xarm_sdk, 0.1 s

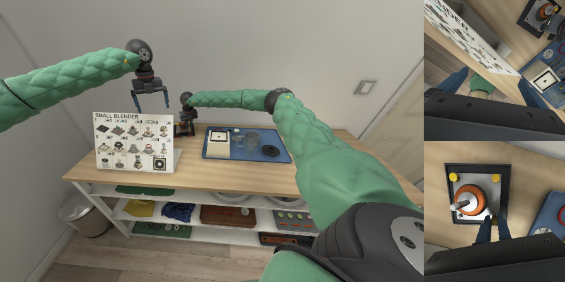R 972 -255 67, 14 0 -99, -2 -100 0, 15. L 798 -56 320, 0 0 -100, 0 -100 0, 110. Base. Camera 146 -39 595, 71 -34 -62, -42 -91 0
right.set_servo_cartesian([972.3, -254.6, 67.0, -179.9, -8.2, -1.0])
right.set_gripper_position(114)
left.set_servo_cartesian([798.2, -56.1, 320.4, -179.9, 0.1, 0.0])
left.set_gripper_position(850)
base.move(0.0, 0.0, 0.0)

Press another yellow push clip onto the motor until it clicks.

right.set_servo_cartesian([971.9, -254.6, 56.9, -180.3, -8.0, -1.0])
right.set_gripper_position(74)
left.set_servo_cartesian([798.3, -56.2, 320.3, -179.9, 0.1, 0.0])
